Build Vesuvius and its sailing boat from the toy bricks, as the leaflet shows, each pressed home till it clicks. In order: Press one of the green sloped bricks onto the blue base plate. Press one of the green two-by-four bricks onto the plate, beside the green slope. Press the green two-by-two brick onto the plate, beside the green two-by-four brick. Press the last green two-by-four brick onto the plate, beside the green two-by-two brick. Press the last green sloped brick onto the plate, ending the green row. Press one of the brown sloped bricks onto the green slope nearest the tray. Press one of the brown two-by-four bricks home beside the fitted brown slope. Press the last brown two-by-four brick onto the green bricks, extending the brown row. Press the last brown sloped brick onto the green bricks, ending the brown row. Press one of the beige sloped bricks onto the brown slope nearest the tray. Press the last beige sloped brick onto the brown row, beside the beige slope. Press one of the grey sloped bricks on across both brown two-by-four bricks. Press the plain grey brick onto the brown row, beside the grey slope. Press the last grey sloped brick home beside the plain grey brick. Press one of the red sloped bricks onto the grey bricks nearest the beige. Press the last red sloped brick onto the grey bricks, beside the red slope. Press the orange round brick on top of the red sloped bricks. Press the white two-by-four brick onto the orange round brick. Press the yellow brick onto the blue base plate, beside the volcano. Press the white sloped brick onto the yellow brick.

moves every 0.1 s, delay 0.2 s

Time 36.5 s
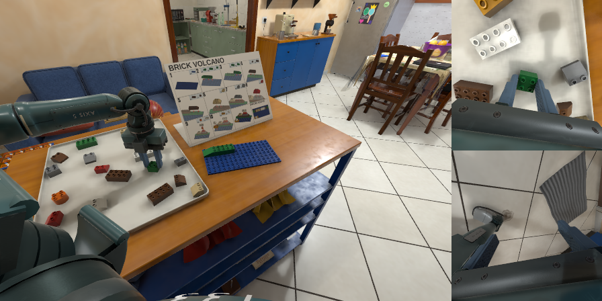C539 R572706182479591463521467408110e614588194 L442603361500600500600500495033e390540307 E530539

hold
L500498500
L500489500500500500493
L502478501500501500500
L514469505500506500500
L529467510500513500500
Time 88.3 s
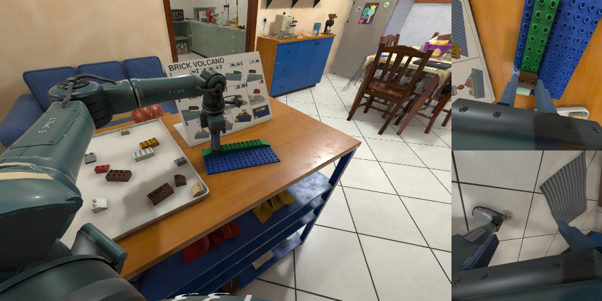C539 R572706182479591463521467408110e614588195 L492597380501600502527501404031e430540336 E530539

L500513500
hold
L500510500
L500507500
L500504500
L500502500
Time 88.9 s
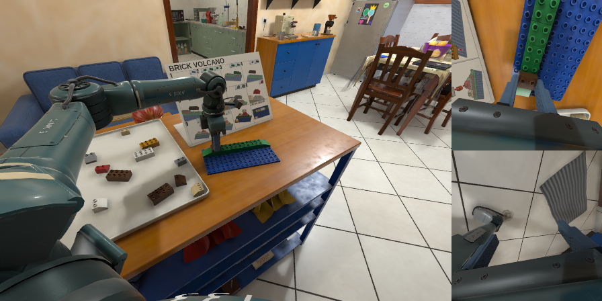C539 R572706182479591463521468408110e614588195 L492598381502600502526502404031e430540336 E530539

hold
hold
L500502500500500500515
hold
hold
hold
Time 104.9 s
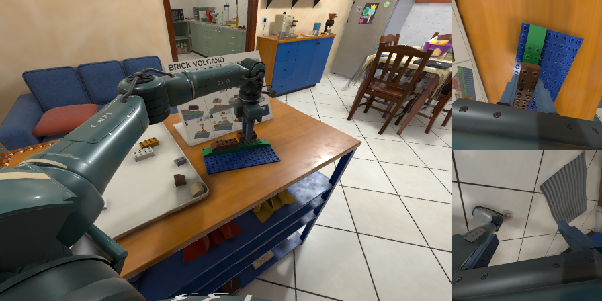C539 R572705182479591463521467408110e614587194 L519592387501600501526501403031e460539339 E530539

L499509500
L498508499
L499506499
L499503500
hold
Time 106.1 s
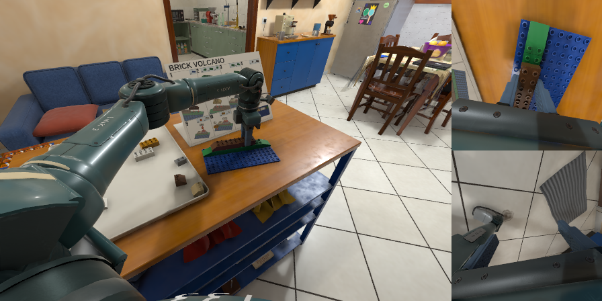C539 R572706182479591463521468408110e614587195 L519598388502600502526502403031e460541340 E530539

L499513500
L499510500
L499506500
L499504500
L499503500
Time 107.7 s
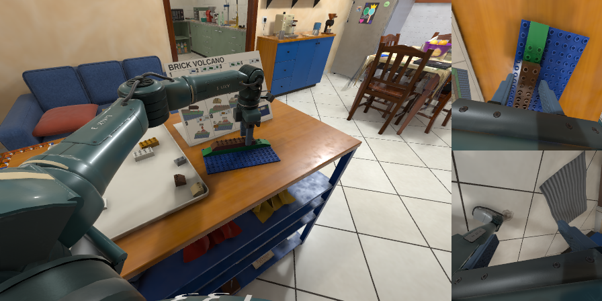C539 R572705182479591463521467408110e614587194 L518592386501600501526501403047e458539339 E530539

L456483467499498500500
L450494461499497500500
L447499459499497501500e436497483
L448501459499497501500
L448502459
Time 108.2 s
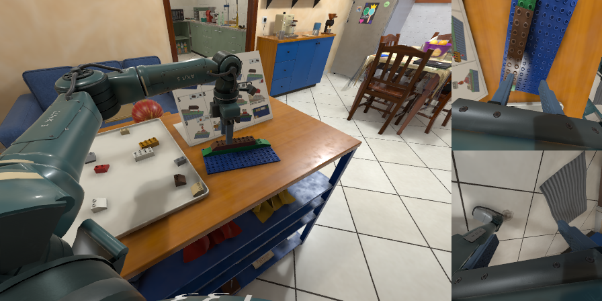C539 R572705182479591463521467408110e614587194 L496585370501600502530502405047e428535335 E530539

L450503461498498500500
L453505464498498501500
L461509470498498501500
L469514476
L479516484499499500500
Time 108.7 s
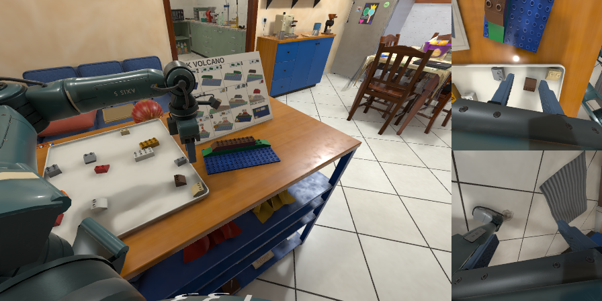C539 R572706182479591463521467408110e614588194 L471587351500600501533501406047e403538320 E530539

L489515491
L496511496
hold
hold
hold
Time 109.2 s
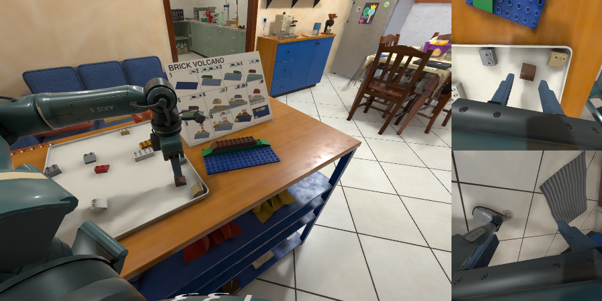C539 R572706182479591463521467408110e614587194 L466593346500600500534500406047e397540315 E530539

hold
L500508500
L500516499
L500521498
L500521498500501500500
L500517499
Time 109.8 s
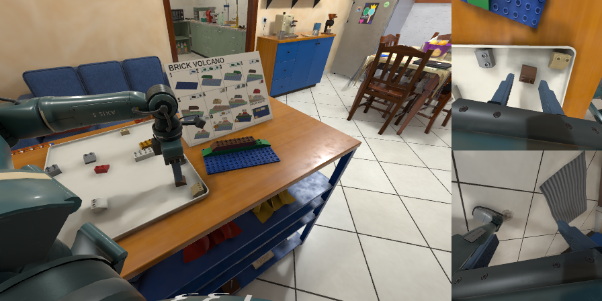C539 R572706182479591463521467408110e614587194 L466599346500600500534500406047e397541315 E530539

L500512500
hold
L500502500
hold
hold
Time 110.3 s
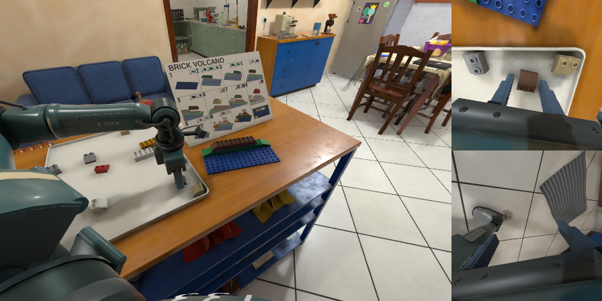C539 R572706182479591463521467408110e614587194 L466604346500600500533500406047e397542315 E530539

L500500500500500500493
hold
L500500500500500500493
L500500500500500500493
L500500500500500500493
L499500500500500500493
hold
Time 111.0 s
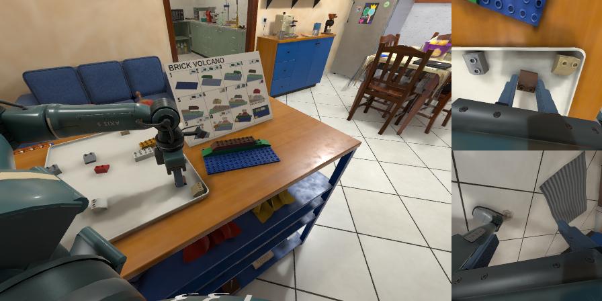C539 R572706182479591463521467408110e614588194 L466604346500600500533500406032e397542315 E530539

L500500500
L501494500500500500493
L500483500
L504470503
L511458508
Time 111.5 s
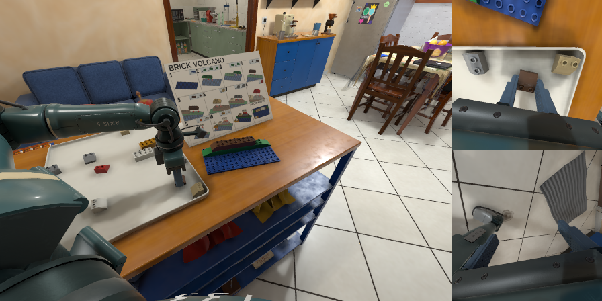C539 R572706182479591463521467408110e614587194 L466602346500600500533500406031e397541315 E530539

L525458518500501500500e523488521
L540468528e538486532
L550482535500502501500e551488537
L554493537501502500500e556492534
L554499537501502499500
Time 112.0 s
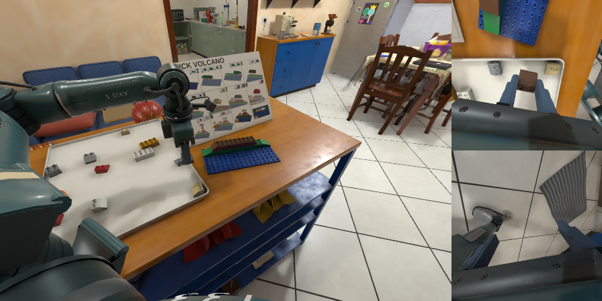C539 R572706182479591463521467408110e614588194 L478584354500600500532500405031e412536327 E530539

L555501538502502499500
L556502539502502499500
L555502539502502499500
L553503537
L549505534501502500500
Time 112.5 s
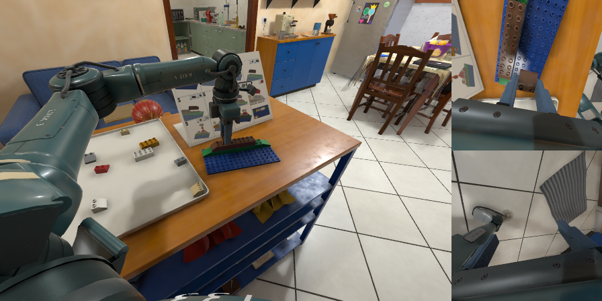C539 R572706182479591463521467408110e614588194 L506583374501600500529500404031e443534338 E530539

L541509529
L532513523
L522516517
L512517510
L504513505
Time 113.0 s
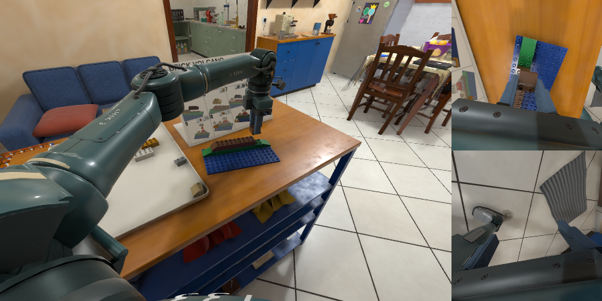C539 R572706182479591463521467408110e614588194 L527586388501600500527500404031e470536337 E530539

hold
hold
L500500500501500500500
hold
hold
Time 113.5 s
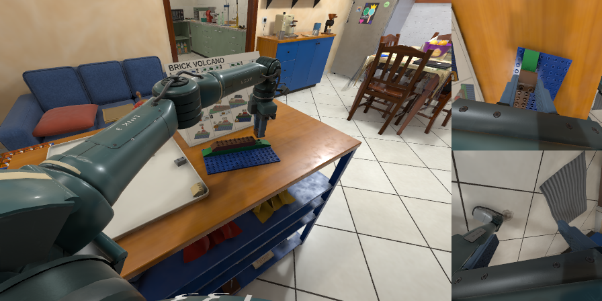C539 R572706182479591463521467408110e614588194 L530591390501600501527501404031e477538336 E530539

hold
L500503500
L500507500
L500510500
L500511500
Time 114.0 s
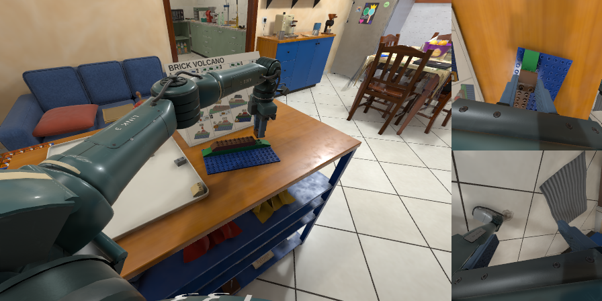C539 R572706182479591463521467408110e614588194 L530591390501600502527502404031e476538336 E530539

L499510500
L498509500
L498507500
L499506500
hold
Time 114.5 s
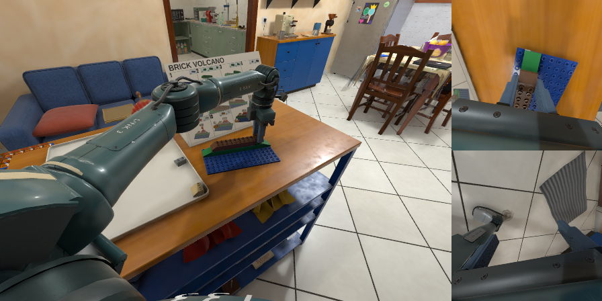C539 R572706182479591463521467408110e614588194 L530597390501600502527502404031e476541336 E530539

L500503500
hold
hold
L500501499
L500500499
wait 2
L500500500
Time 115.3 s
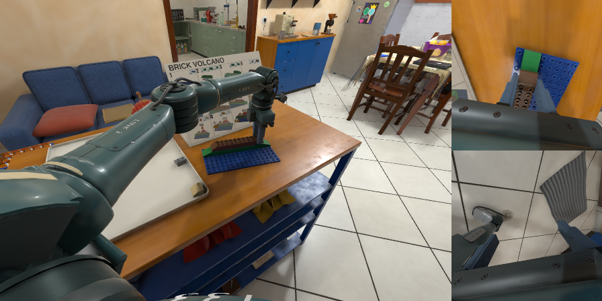C539 R572706182479591463521467408110e614588194 L530597390501600502527502404031e475541336 E530539

L500502500
hold
hold
L500505500
L500509500
L500512500
L500515500
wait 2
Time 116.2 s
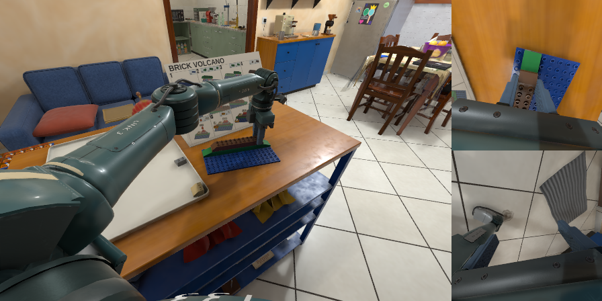C539 R572706182479591463521468408110e614588195 L530598391501600502527502404031e476542337 E530539

L500510500
L500507500
L500505500
L500503500
L500502500
hold
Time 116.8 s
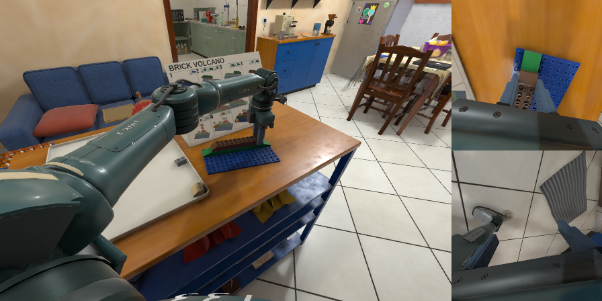C539 R572706182479591463521467408110e614588195 L530598390501600502527502404031e475542336 E530539

hold
L500502500499500500515
hold
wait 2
L500494500
L500483500
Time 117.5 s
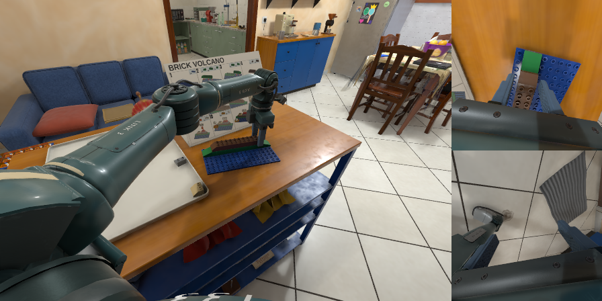C539 R572706182479591463521467408110e614587194 L530599390501600501527501404046e476542336 E530539

L495474494
L485471484500499500500
L475475474500498500500
L467483465500497500500
L462492458499497500500e437493501
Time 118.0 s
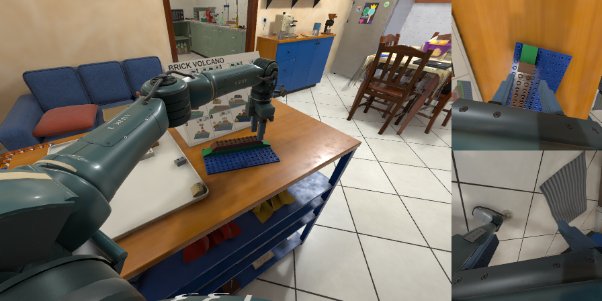C539 R572706182479591463521467408110e614588194 L526588386501600502527501404046e463536339 E530539

L457498454498496500500
L454500451498496501500
L453501449498495501500
L453501449498495501500
L456503452498496500500
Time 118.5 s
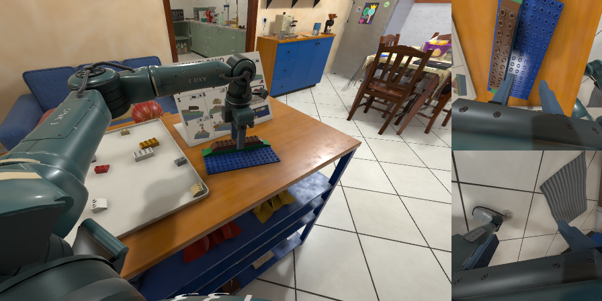C539 R572706182479591463521467408110e614588194 L505585363501600502533501406046e431535336 E530539

L459505455499496500500
L466510462
L474514471499498501500
L484516482
L491515491
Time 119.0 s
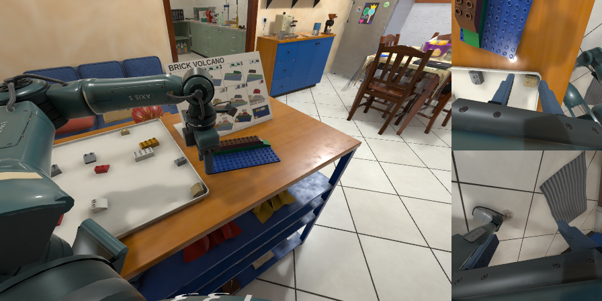C539 R572706182479591463521467408110e614588194 L484588341501600501540501408046e409538325 E530539

L496510496
L499504499499500500500
hold
hold
L500507500500500500494
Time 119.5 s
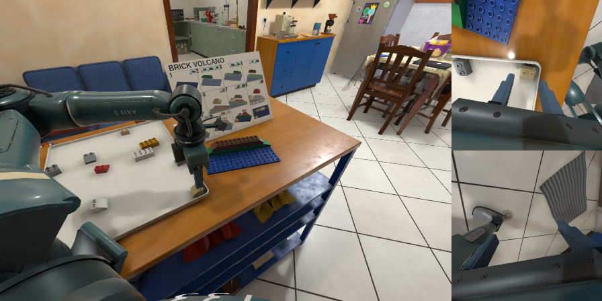C539 R572706182479591463521467408110e614588194 L481594337500600500540500409046e407539323 E530539

L500513499
L500517499
L500516499e501502501
L500513500e500500501
L500509501
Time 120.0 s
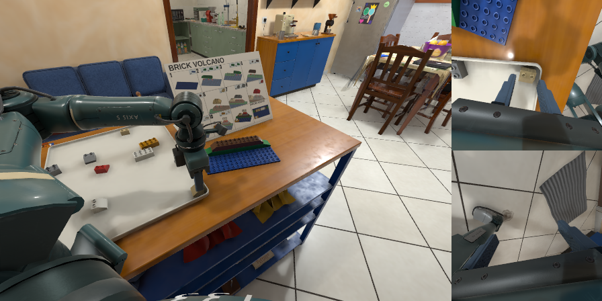C539 R572706182479591463521467408110e614588194 L481599337500600500540500409040e407541324 E530539

L498505504
L497502506
L497500507
L498500506
L499502504
